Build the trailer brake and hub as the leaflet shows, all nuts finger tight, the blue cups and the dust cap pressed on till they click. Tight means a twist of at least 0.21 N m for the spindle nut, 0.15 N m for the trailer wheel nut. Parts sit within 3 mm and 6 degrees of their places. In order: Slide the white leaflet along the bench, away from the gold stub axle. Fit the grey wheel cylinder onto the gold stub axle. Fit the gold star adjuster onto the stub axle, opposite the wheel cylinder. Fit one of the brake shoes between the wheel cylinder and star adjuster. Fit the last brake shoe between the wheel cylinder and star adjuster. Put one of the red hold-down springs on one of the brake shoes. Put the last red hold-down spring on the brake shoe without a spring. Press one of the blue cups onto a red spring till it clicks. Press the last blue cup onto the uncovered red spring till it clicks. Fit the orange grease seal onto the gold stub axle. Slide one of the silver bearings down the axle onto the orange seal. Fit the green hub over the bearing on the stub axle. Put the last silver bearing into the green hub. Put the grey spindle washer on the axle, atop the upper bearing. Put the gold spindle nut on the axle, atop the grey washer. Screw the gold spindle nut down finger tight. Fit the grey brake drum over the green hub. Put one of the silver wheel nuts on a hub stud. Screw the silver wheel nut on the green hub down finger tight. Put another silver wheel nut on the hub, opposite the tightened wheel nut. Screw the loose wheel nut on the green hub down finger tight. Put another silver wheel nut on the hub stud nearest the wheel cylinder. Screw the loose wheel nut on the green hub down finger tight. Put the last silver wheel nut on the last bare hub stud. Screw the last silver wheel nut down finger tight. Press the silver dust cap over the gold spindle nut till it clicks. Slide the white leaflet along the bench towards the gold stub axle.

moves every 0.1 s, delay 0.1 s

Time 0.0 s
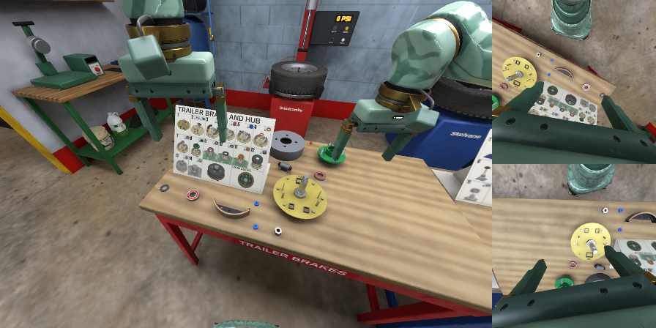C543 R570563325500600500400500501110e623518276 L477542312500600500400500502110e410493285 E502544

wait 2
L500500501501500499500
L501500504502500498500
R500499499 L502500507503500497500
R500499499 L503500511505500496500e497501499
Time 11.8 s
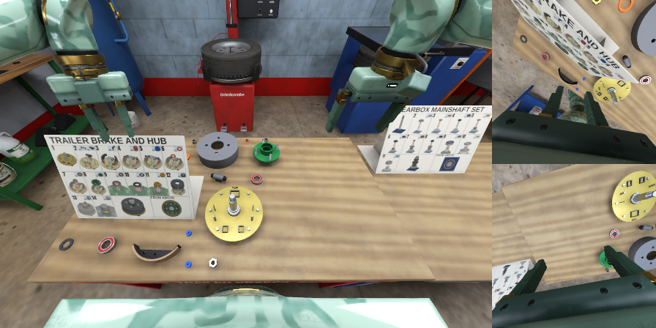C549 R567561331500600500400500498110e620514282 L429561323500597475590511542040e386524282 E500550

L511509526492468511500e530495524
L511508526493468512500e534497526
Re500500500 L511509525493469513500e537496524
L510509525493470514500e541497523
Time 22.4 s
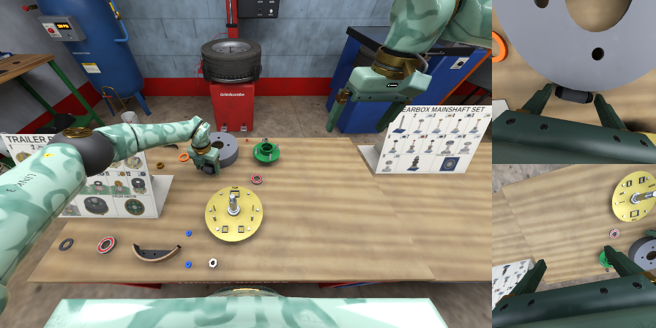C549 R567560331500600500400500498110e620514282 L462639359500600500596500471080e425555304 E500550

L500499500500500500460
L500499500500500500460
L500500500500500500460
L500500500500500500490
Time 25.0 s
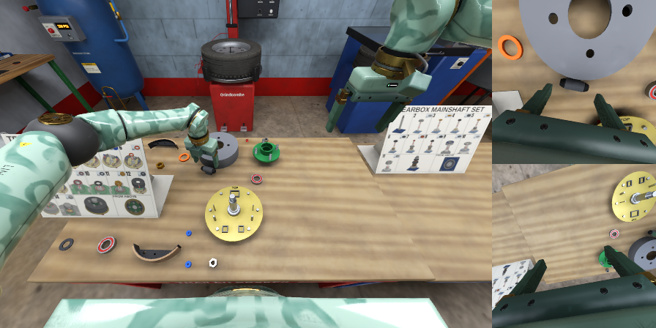C549 R567560331500600500400500498110e620514282 L462629359500600500596500471080e421548305 E500550

L501520499
L501518499
L500516499
L499509500
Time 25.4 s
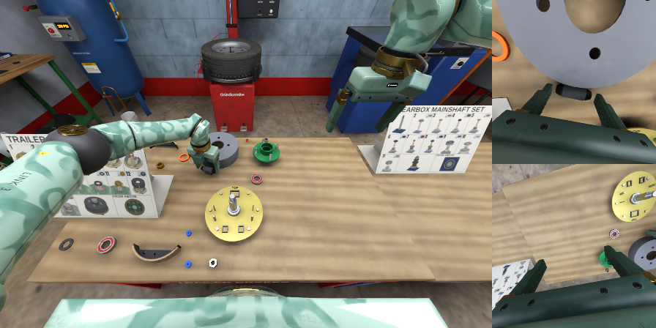C549 R567560331500600500400500498110e620514282 L462637359501600500596499471080e424553304 E500550

hold
L500500500
L500500499500500500460
L500499499500500500460
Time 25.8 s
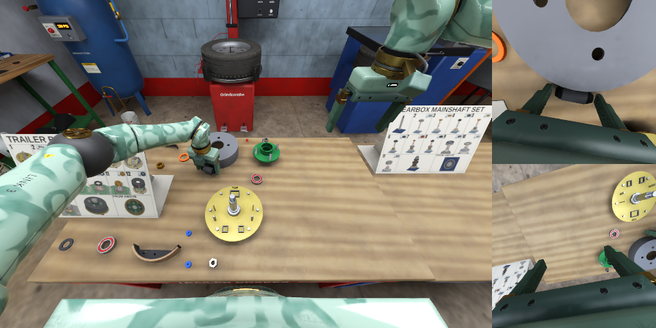C549 R567560331500600500400500498110e620514282 L462639359501600500596499471079e424555304 E500550

L500499500500500500460
L500499500500500500490
L500499499500500500490
L500499499500500500490
hold
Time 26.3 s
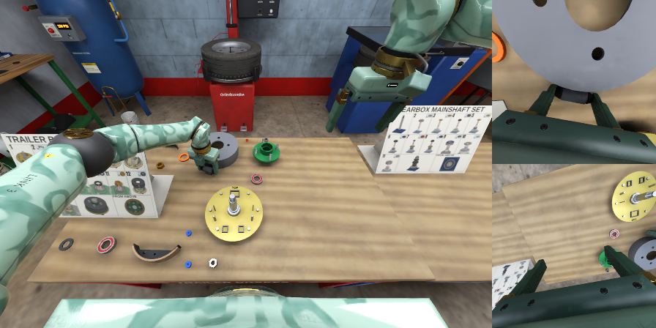C549 R567560331500600500400500498110e620514282 L462639359501600500596499471066e425555304 E500550

L500499500
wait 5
L500498499
hold
hold
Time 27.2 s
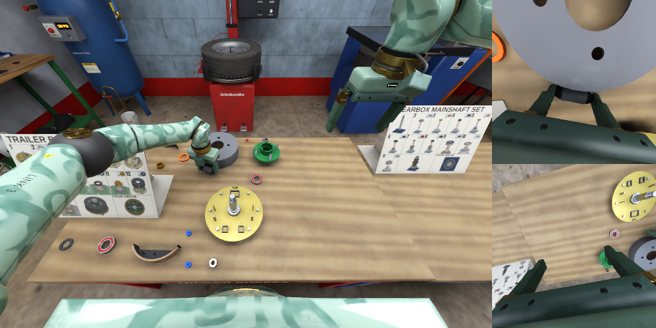C549 R567560331500600500400500498110e620514282 L462639359501600500596499471066e424555304 E500550

hold
L501499500500500500514
hold
hold
hold
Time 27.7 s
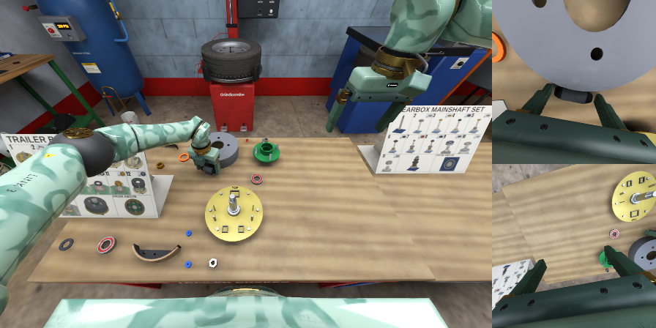C549 R567560331500600500400500498110e620514282 L462639359501600500596499471080e425555304 E500550

L499492499
L499479499
L500471500
L500470500
